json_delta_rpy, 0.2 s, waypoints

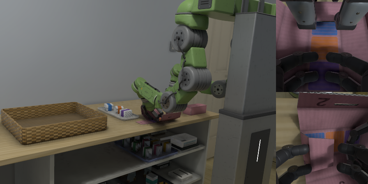R 463 -59 850, -2 27 -96, -7 96 27, 45, tips 18 -28 131, 18 33 132, -18 33 132, -18 -26 129. L 460 22 812, 5 -58 -82, -100 -7 -1, 11, tips 18 13 130, 18 -14 131, -18 -13 130, -18 13 130. Base. Camera -722 1012 1242, 80 -57 -18, -57 -82 6

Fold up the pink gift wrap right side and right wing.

{"right": {"position": {"x": -0.6, "y": 15.5, "z": -5.6}, "rotation": {"roll": 5.4, "pitch": 0.6, "yaw": 0.0}, "grip": 0.39, "thumb": {"thumb_x": 0.0, "thumb_y": -4.4, "thumb_z": 1.0}, "index": {"index_x": 0.0, "index_y": 0.3, "index_z": 0.1}, "middle": {"middle_x": 0.0, "middle_y": 0.3, "middle_z": 0.1}, "ring": {"ring_x": 0.0, "ring_y": -6.0, "ring_z": 4.0}}, "left": {"position": {"x": -2.8, "y": 0.1, "z": -15.1}, "rotation": {"roll": -0.6, "pitch": 0.7, "yaw": -0.3}, "thumb": {"thumb_x": 0.0, "thumb_y": -0.1, "thumb_z": 0.0}, "index": {"index_x": 0.0, "index_y": -0.5, "index_z": 0.1}, "middle": {"middle_x": 0.0, "middle_y": -6.8, "middle_z": 5.0}, "ring": {"ring_x": 0.0, "ring_y": 4.8, "ring_z": 6.9}}, "base": {"forward": 0.0, "left": -0.1, "turn_left": 0.0}}
